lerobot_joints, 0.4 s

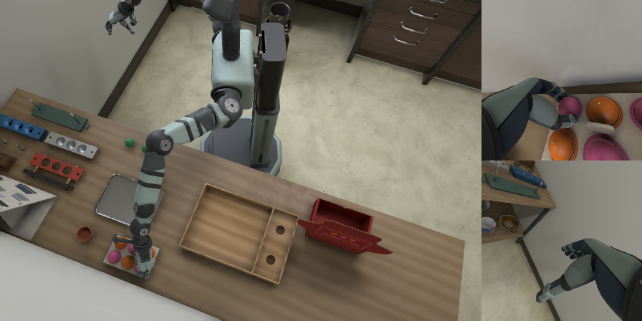R joints 144 40 53 104 62 -7 -29, 538 -221 199, 0 0 -100, 100 1 0, 81, tips 13 -10 103, 18 89 104, 3 90 105, -11 90 102. L joints 116 32 -56 68 -10 -18 80, 390 755 30, 27 10 -96, 35 -94 0, 33, tips 13 -16 105, 20 -61 105, 5 -62 105, -9 -36 47. Torso joints 610. Base. Camera 46 899 1354, -2 -40 -92, -100 1 2
{"right_j1.pos": 144.4, "right_j2.pos": 40.0, "right_j3.pos": 53.2, "right_j4.pos": 103.7, "right_j5.pos": 61.8, "right_j6.pos": -7.1, "right_j7.pos": -29.1, "right_grip.pos": 100, "right_thumb_x.pos": 12.5, "right_thumb_y.pos": -10.3, "right_thumb_z.pos": 103.3, "right_index_x.pos": 17.8, "right_index_y.pos": 89.0, "right_index_z.pos": 104.3, "right_middle_x.pos": 3.3, "right_middle_y.pos": 89.6, "right_middle_z.pos": 105.3, "right_ring_x.pos": -10.5, "right_ring_y.pos": 89.9, "right_ring_z.pos": 102.2, "left_j1.pos": 116.4, "left_j2.pos": 32.2, "left_j3.pos": -56.4, "left_j4.pos": 67.8, "left_j5.pos": -10.4, "left_j6.pos": -18.3, "left_j7.pos": 79.8, "left_grip.pos": 41, "left_thumb_x.pos": 12.8, "left_thumb_y.pos": -15.8, "left_thumb_z.pos": 104.7, "left_index_x.pos": 20.4, "left_index_y.pos": -61.4, "left_index_z.pos": 105.4, "left_middle_x.pos": 5.2, "left_middle_y.pos": -61.5, "left_middle_z.pos": 104.9, "left_ring_x.pos": -8.5, "left_ring_y.pos": -35.6, "left_ring_z.pos": 46.6, "t1.pos": 610.0, "forward.pos": 0.0, "left.pos": 0.0, "turn_left.pos": 0.0}

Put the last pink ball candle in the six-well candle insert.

{"right_j1.pos": 144.4, "right_j2.pos": 40.1, "right_j3.pos": 53.2, "right_j4.pos": 103.8, "right_j5.pos": 61.8, "right_j6.pos": -7.1, "right_j7.pos": -29.1, "right_grip.pos": 100, "right_thumb_x.pos": 12.5, "right_thumb_y.pos": -10.3, "right_thumb_z.pos": 103.3, "right_index_x.pos": 17.8, "right_index_y.pos": 89.0, "right_index_z.pos": 104.3, "right_middle_x.pos": 3.3, "right_middle_y.pos": 89.6, "right_middle_z.pos": 105.3, "right_ring_x.pos": -10.6, "right_ring_y.pos": 89.9, "right_ring_z.pos": 102.2, "left_j1.pos": 119.0, "left_j2.pos": 31.4, "left_j3.pos": -58.0, "left_j4.pos": 68.4, "left_j5.pos": -10.9, "left_j6.pos": -19.7, "left_j7.pos": 78.8, "left_grip.pos": 46, "left_thumb_x.pos": 12.7, "left_thumb_y.pos": -13.5, "left_thumb_z.pos": 104.8, "left_index_x.pos": 20.6, "left_index_y.pos": -63.2, "left_index_z.pos": 105.6, "left_middle_x.pos": 5.2, "left_middle_y.pos": -63.9, "left_middle_z.pos": 105.0, "left_ring_x.pos": -8.5, "left_ring_y.pos": -35.2, "left_ring_z.pos": 46.9, "t1.pos": 610.0, "forward.pos": 0.1, "left.pos": 0.1, "turn_left.pos": 0.0}
